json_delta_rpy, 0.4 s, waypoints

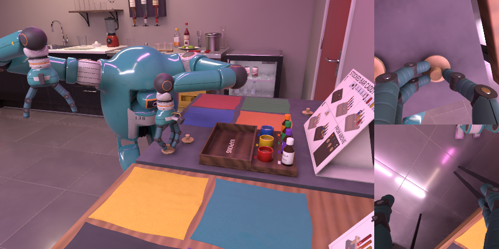R 328 -380 192, 0 0 -100, 0 100 0, 126, tips 0 -75 146, 12 74 147, -12 74 147. L 436 -6 32, 0 0 -100, 42 -91 0, 17, tips 0 17 145, 12 -18 146, -12 -17 147. Base. Camera 1298 -259 485, -86 33 -38, 37 93 -2

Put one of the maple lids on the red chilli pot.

{"right": {"position": {"x": 0.2, "y": 0.1, "z": 0.7}}, "left": {"position": {"x": 0.0, "y": 0.1, "z": 0.3}, "grip": 0.05, "thumb": {"thumb_x": 0.0, "thumb_y": -1.7, "thumb_z": 0.0}, "index": {"index_x": 0.0, "index_y": 7.6, "index_z": 0.1}, "middle": {"middle_x": 0.0, "middle_y": 8.4, "middle_z": 0.1}}, "base": {"forward": -0.1, "left": -0.3, "turn_left": 0.0}}
